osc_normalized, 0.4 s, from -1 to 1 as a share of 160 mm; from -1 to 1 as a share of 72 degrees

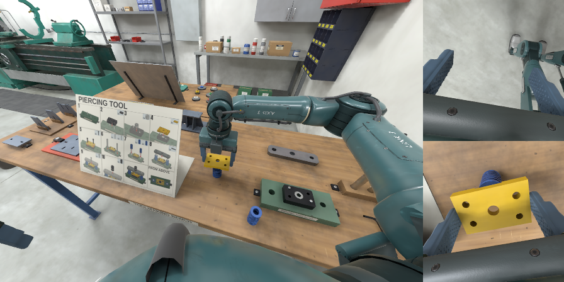R 426 -111 98, 0 0 -100, -42 -91 0, 86. L 272 389 134, 0 0 -100, 0 -100 0, 97. Base. Head -13 41. Camera 112 -18 474, 73 -16 -66, -22 -98 0

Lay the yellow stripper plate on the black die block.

[-0.163, 0.074, 0.006, -0.001, -0.001, 0.120, -0.36, 0.000, 0.000, 0.000, 0.000, 0.000, 0.000, -0.76, 0.000, 0.000, 0.000, 0.000, 0.000]
